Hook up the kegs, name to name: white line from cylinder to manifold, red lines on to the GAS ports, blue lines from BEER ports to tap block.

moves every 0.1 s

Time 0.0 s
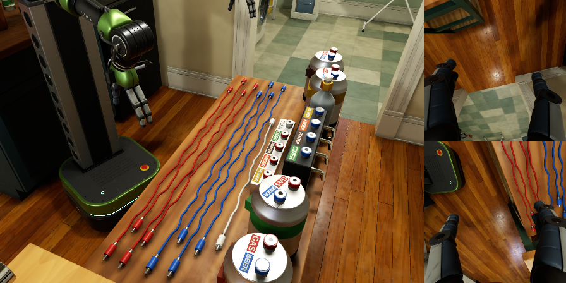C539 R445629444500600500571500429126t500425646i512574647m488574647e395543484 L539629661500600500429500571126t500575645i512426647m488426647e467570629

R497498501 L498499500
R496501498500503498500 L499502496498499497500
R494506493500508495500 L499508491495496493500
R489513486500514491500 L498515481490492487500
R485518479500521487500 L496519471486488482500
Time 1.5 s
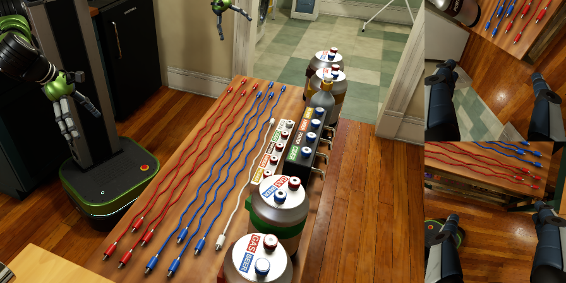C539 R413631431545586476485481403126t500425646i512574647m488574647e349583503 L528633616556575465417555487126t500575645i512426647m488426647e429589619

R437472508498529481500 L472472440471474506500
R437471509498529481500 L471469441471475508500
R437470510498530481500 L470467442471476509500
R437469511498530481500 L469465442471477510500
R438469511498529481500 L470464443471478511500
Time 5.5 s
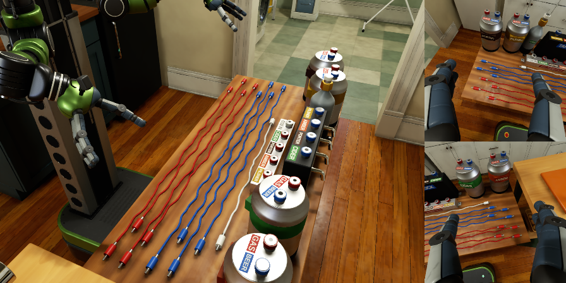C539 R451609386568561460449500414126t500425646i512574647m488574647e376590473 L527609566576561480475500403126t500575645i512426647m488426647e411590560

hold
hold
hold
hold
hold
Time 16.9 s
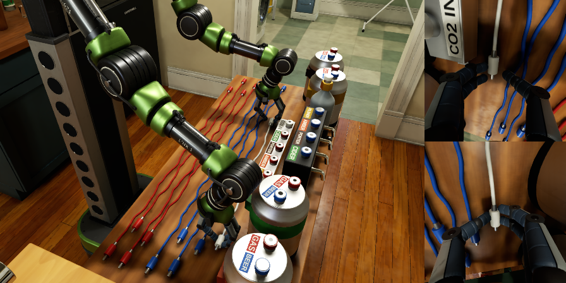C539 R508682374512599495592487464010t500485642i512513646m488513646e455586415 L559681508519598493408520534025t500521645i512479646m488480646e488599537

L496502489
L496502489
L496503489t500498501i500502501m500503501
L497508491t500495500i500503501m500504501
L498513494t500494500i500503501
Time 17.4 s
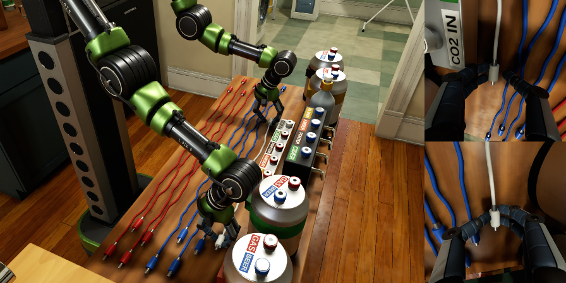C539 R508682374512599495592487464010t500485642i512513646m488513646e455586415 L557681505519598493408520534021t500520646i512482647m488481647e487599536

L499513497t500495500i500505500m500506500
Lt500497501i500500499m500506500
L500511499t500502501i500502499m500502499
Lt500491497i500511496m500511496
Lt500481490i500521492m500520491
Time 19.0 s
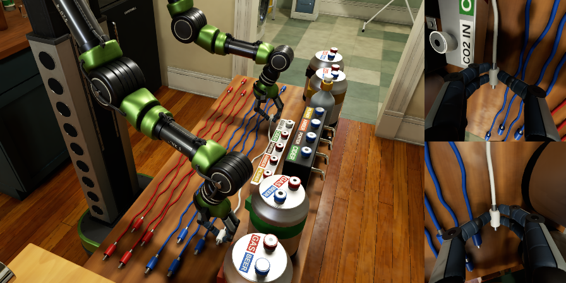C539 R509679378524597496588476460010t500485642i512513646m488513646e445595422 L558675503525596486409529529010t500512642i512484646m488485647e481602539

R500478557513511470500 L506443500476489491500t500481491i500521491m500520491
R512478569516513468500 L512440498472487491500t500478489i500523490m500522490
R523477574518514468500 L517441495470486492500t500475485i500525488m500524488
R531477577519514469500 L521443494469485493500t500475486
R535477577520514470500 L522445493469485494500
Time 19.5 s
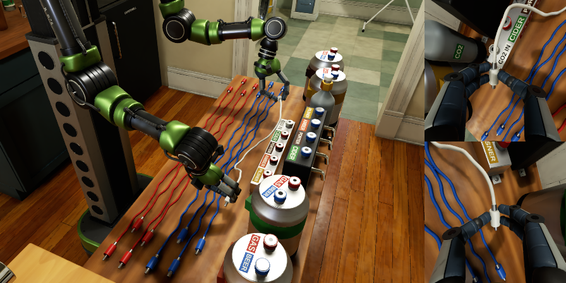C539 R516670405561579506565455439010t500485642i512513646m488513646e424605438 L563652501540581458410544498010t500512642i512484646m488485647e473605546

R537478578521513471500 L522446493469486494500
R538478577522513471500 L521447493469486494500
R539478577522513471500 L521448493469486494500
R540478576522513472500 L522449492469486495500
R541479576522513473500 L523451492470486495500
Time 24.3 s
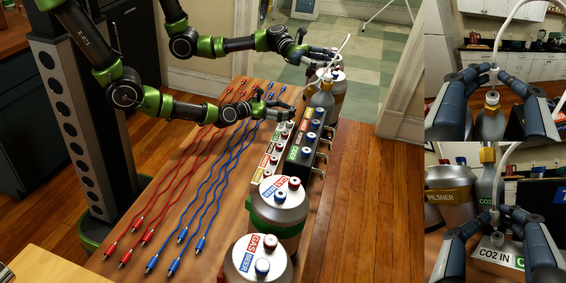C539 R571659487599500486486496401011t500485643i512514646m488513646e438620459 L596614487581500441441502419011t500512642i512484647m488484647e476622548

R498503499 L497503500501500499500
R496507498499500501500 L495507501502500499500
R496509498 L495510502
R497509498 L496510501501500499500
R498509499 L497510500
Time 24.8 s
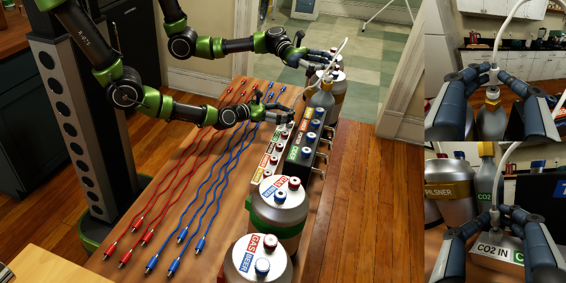C539 R570662487599500486486495401011t500485643i512514646m488513646e438620459 L595617487581500441441504419011t500512642i512484647m488484647e475623548

R499509500 L498509500
R499506500 L499507500
Lt500480490m500518493
Rt500522489i500481492m500482492 L499503499t500478488i500522491m500521491
R499503499t500524487i500479490m500480490 Lt500475485i500524489m500523489
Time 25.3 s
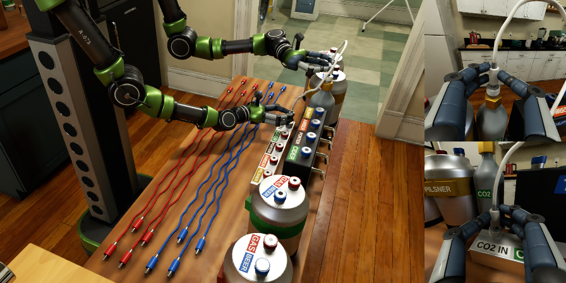C539 R570663487599500486486495401011t500486643i512514646m488513646e440619459 L595618487581500441441505419011t500511642i512484647m488484647e475622548

Rt500527485i500477489m500478489 Lt500474484i500525488m500524489
Rt500526485
L499503499t500475485
R498505499i500476488 L499504499
R498507500 L499507499
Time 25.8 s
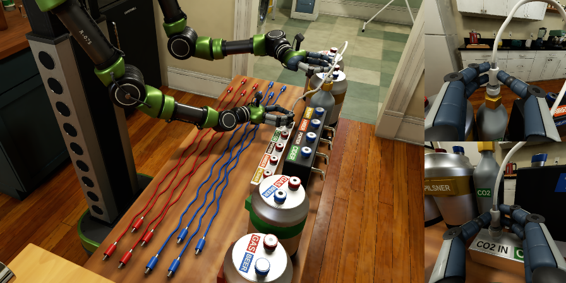C539 R570664487599500486486495401010t500486642i512514646m488513646e440619459 L595619487581500441441505419010t500511642i512483647m488484647e475623548

R498510500 L499510500
R498512499 L499512500
R499514499 L499514500
R499516499 L500516499
hold
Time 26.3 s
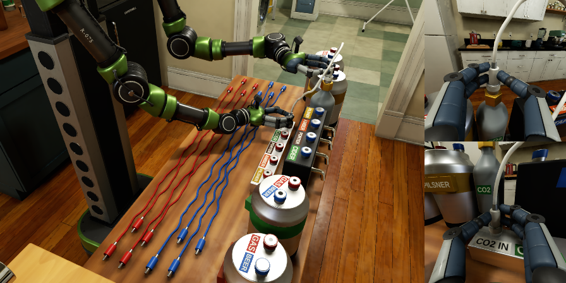C539 R570666487599499486486495401010t500486642i512514647m488514646e444617460 L595621488581498441441505419010t500511642i512483647m488484647e475622548

R498512499t500524487m500477488 L500512499
Lt500477488i500526488m500526488
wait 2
R499505499500500501500 L499506499500500501500
R499500499t500519491i500481492m500482492 L499501499t500482491i500520491m500520491
R499499500500500500500t500507498i500493498m500494498 L499500499500500500500t500494498i500507498m500507498
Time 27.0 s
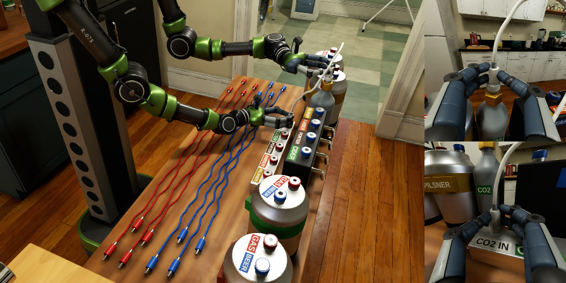C539 R570666487599498486486495401010t500486642i512514647m488514646e444617460 L595621488581498441441505419010t500511642i512483647m488484647e475623548

Rt500499500i500501500m500501500 Lt500501500i500499500m500499500
Rt500498500i500502500m500502500 Lt500502500i500498500m500498500
Rt500497500i500503500m500503500 L499500499t500503500i500497500m500497500
Rt500497500i500503500m500503500 Lt500503500i500497500m500497500
Lt500503500
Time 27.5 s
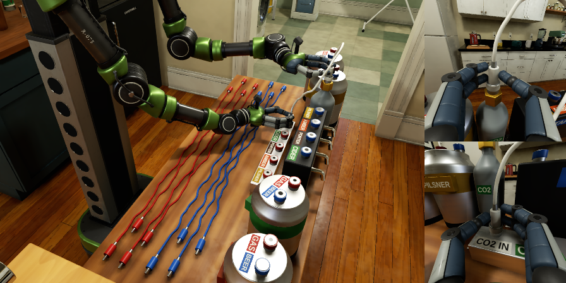C539 R570666487599498486486495401017t500483643i512518647m488517647e443618460 L595621487581498441441505419018t500515642i512480647m488480647e475623548

hold
Rt500498501i500503499m500504499 Lt500503501i500499499m500498499
Rt500497502m500503500 Lt500504502
Rm500503500 Lt500505502
Rt500497502 Lt500505502
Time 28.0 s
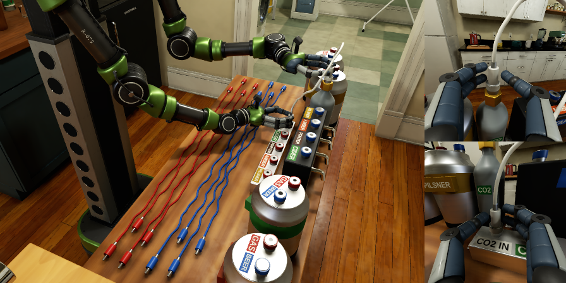C539 R570666487599498486486495401024t500479644i512521646m488521646e443618460 L595621487581498441441505419024t500519644i512478646m488478647e474623548

hold
Rt500498501 Lt500502501
R498499499 L497499500
R492498500 L492498504
R484497501 L486497508
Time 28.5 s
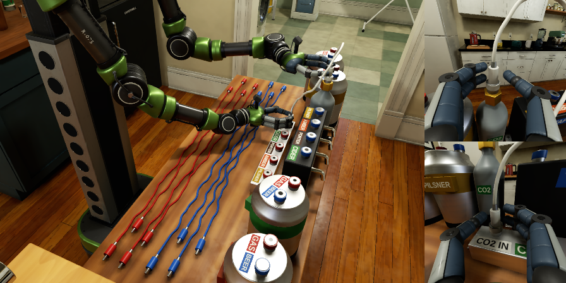C539 R569666487599498486486495401027t500477645i512522646m488522647e442618460 L594621488581498441441505419028t500523645i512478646m488478647e474623548

R475494503 L480494513
R470490504 L476490516
R470487503 L475488517
R474487503 L478488514
R482491501 L485491509
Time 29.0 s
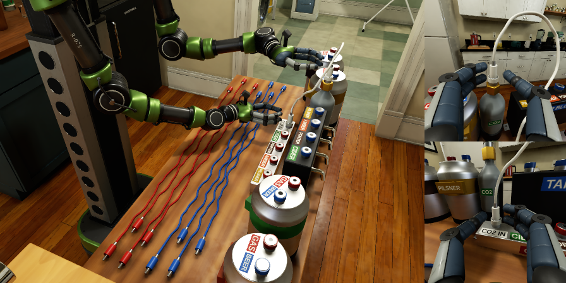C539 R559662489599498486486495401027t500477645i512522646m488522647e429623457 L586617494581498441441505419028t500523645i512478646m488478647e466625550

hold
hold
hold
hold
hold
hold
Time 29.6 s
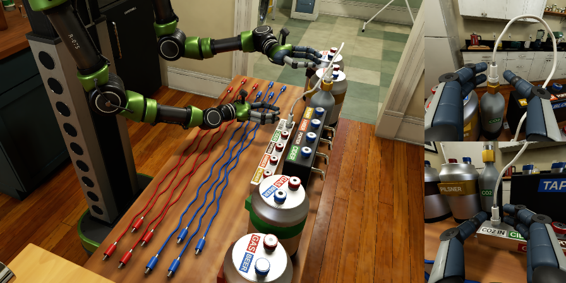C539 R558662489599498486486495401027t500477645i512522646m488522647e426624457 L585616495581498441441505419028t500523645i512478646m488478647e464625550

hold
R499497500 L499498500
R499492500e501492500 L499492500e501492500
R499483500e501483500 L499483500e501483500
R499474500e500475500 L498473500e501475500
R499466500e498472499 L498466499e501472500
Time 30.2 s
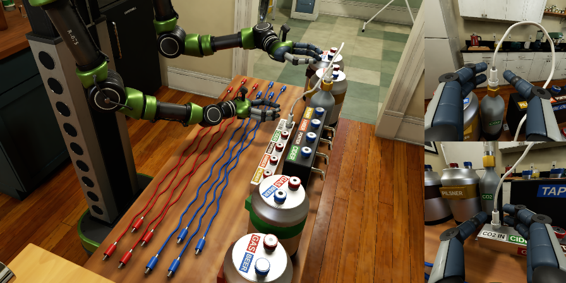C539 R558658489599498486486495401027t500477645i512522646m488522647e426620457 L585612495581498441441505419028t500523645i512478646m488478647e464621550

R499465500e498472499 L498465499e501471500
R499467499e499472499 L499467499e501471500
R499469499e500472500 L499470500e501471500
R499471499e500471500 L499471500e501471500
R499471500e501471500 L499472500e500471500
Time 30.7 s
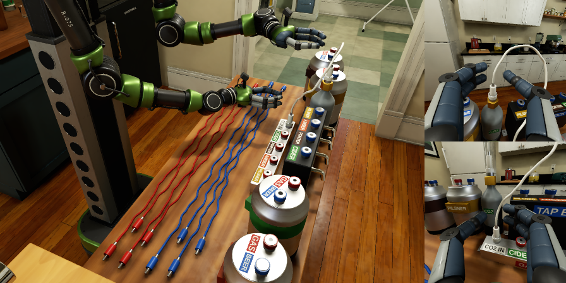C539 R558645489599498486486495401027t500477645i512522646m488522647e425609456 L585600495581498441441505419028t500523645i512478646m488478647e464610550

R499472500e501471500 L498472500e500471500
R499476500e503471501 L498476500e500471500
R498483500e504477501 L498483499e500477500
hold
hold
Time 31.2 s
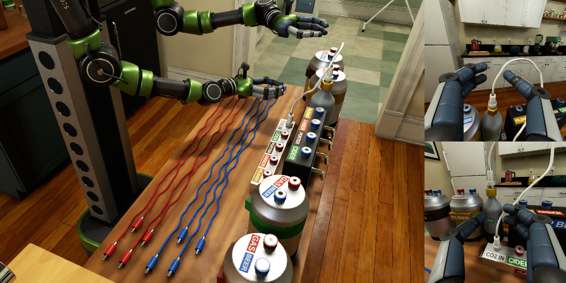C539 R558637489599498486486495401027t500477645i512522646m488522647e426599457 L585592495581498441441505419028t500523645i512478646m488478647e464600550

L499498500
hold
R499499500
hold
Rt500501500i500499500m500499500 Lt500499500i500501500m500501500
R494502494499499501500t500503499m500498499 L496502502502501500500t500498500i500502500m500502500
R486505486497498502500t500501500i500500501m500499500 L492508507505502500500t500500501i500501500m500501500
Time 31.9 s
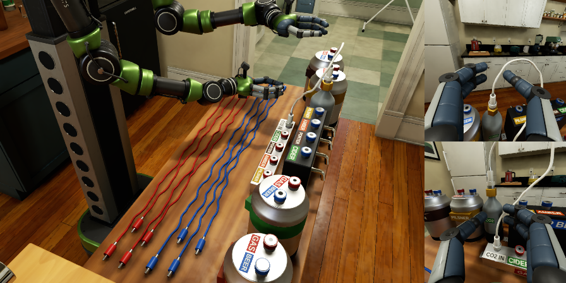C539 R558637489599498487487495401026t500478645i512521646m488521646e426599457 L585592495581498441441505419027t500522645i512478646m488478647e464600550

R476510475495496503500 L486515513510503500500
R467513466493495503500 L480521519514504500500
R459516459492494505500 L476526523517505501500
R454518454490493506500 L474529525518506501500t500499499
R450519450489493509500 L473532528520507501500
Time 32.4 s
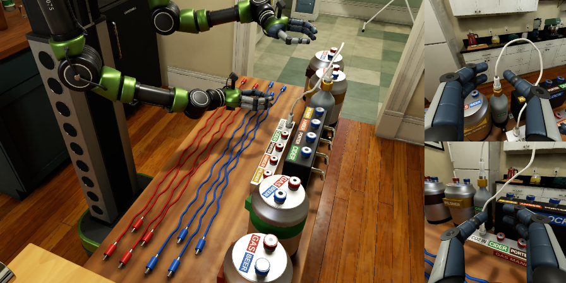C539 R546642476600503493494485401026t500478645i512522647m488521646e412601452 L578600502577509437437519425027t500523646i512479646m488479647e460600552

R447520446487492510500 L471534530521507501500
R445519444486492513500 L470536532523507501500
R443519442485492514500 L468537533523508502500
R442518442485492516500 L468537533524508502500
R441517441485492517500 L468537533524508502500
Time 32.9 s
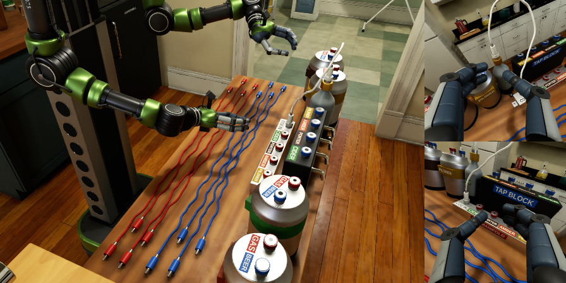C539 R525650455598519503509468406026t500478645i512522647m488521646e394600454 L566615514571529435430538440026t500522645i512479646m488479647e454601552

R441516442485492519500 L468537533524508502500
R441514441484492519500 L468537534524508502500
R441513441484492520500 L467537534524509503500
R441512441484492520500 L468536534524509503500
R441511442484492521500 L468536533524509503500
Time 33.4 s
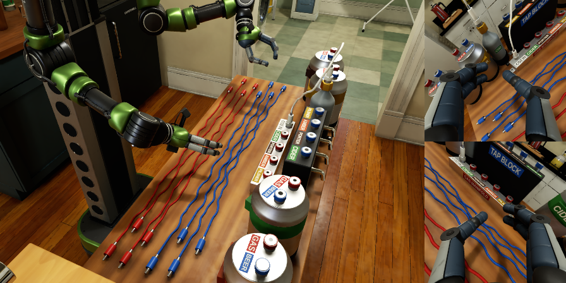C539 R501656432590544508530454416026t500478645i512522647m488521646e391599462 L554630528562551441423552464026t500522645i512479646m488479647e448601551

R441511442485492521500 L468536533524508503500
R442510442485492522500 L468535533524508504500
R442509441485491522500 L468535533524509504500
R442509441485491522500 L468534534524509505500
R442508441485491523500 L468534534524510506500
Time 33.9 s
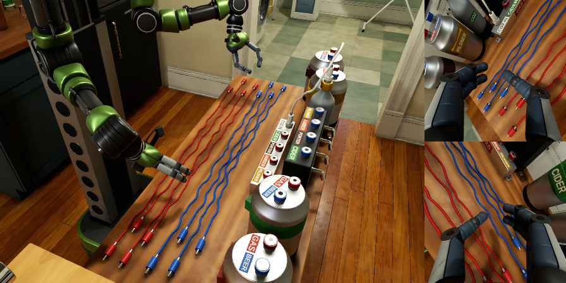C539 R478661409573569506552450431026t500478645i512522647m488521646e397600463 L541645541553570453418556491026t500522645i512479646m488479647e442600550

R443508442485491523500 L468533534523510507500
R443507442486491523500 L469532534523511508500
R443508442487490524500 L469532534523511510500
R442508442487490524500 L470531534523511511500
R444509444488490525500 L471530534523511512500
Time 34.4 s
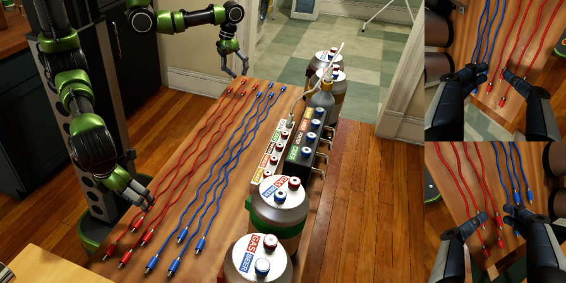C539 R455665386548588499574459447026t500478645i512522647m488521646e404601455 L529658555539587471413545519026t500522645i512479646m488479647e438600549

R446510446488490524500 L472530533522511512500
R455512454490491521500 L476529528519509511500
R465514464492493516500 L481528522514507509500
R479512478495495511500 L488521514509504507500
R489508488
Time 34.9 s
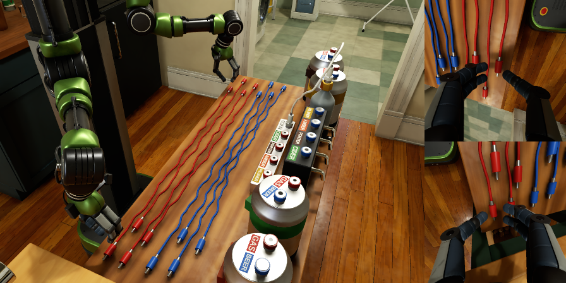C539 R437671369524597491588474459026t500478645i512522647m488521646e408601447 L520670565524596488411526538026t500522645i512479646m488479647e438600549

L497505503503501502500
hold
hold
hold
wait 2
R500499501
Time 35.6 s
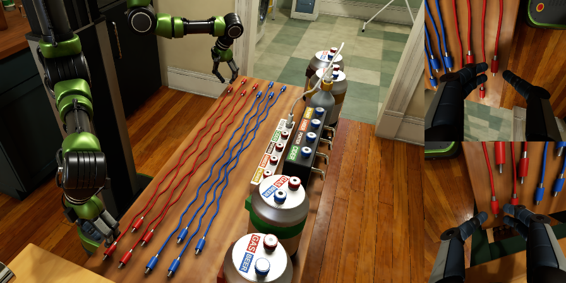C539 R436672368522597490589476461026t500478645i512522647m488521646e408601446 L519671566522597491411524539026t500522645i512479646m488479647e439600550

L500500502
hold
hold
hold
hold
R503506500502499503500 L503507499501499502500
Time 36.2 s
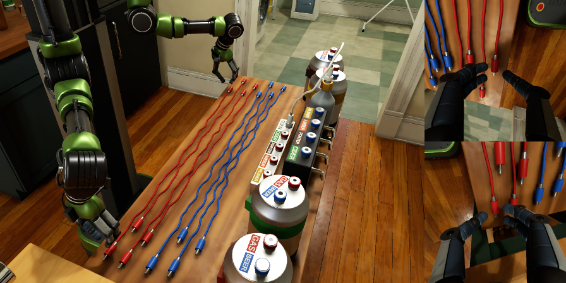C539 R436672368522597490589476461026t500478645i512522647m488521646e408601446 L519671566522597491411524539026t500522645i512479646m488479647e439600550

R506513499503498507500 L506514498502498505500
R507517498503498508500 L508519497503498507500
R507518499503498507500 L507519497502498507500
R504516499 L505517498502499505500
R502515500 L502515499
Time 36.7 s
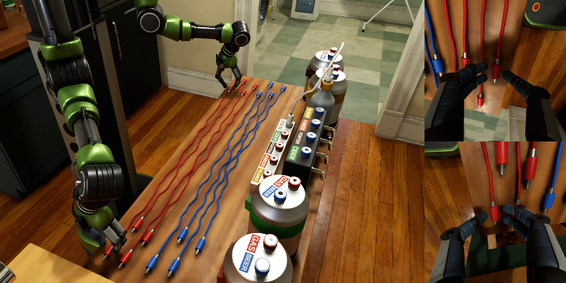C539 R438678367514599495591485462026t500478645i512522647m488521646e411600440 L522678565514599494409515538026t500522645i512479646m488479647e446601551

R500513500 L500513500
R499511501 L500511501
R499507501 L500507501
R500504500
L500502500
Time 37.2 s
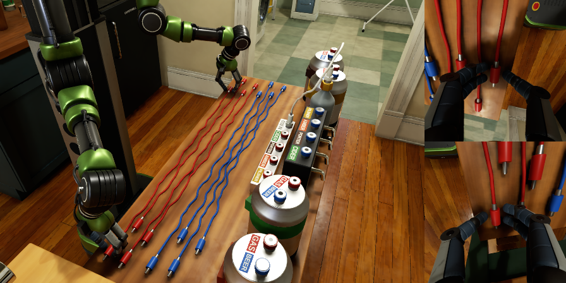C539 R438681368513599495591486462025t500479645i512522647m488521646e412600439 L522681565513599495409515538025t500521645i512479646m488479647e448601551

Lt500501501
R500502500500500500500
Rt500499501
Rt500503500i500495499m500496500 Lt500498501i500504500m500504500
R500506500i500494499m500495500 L500506500t500496500m500505500
R501509500t500504500 L500510500i500505500
R501510500i500495500m500495500 Lt500496500i500505500m500505500
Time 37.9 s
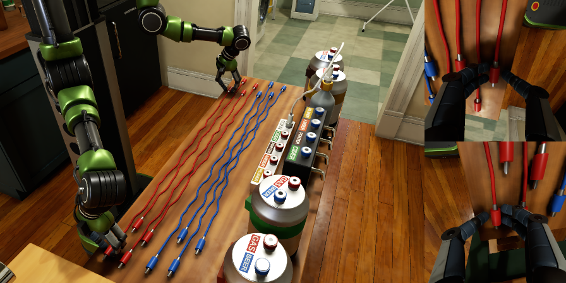C539 R438682368512599495591487462019t500481644i512517646m488517647e412600438 L522682566513599495408514538019t500519645i512483646m488483647e449601552

Ri500496500m500495500 L501510499i500505500m500505500
Rt500502501i500496500m500495500 Li500505500m500505500
Rt500501500i500496499m500496499 Lt500498500i500504499m500504499
Rt500513495i500487495m500487494 Lt500487494i500513494m500513494
Rt500524488i500479490m500479489 Lt500476487i500521489m500521489
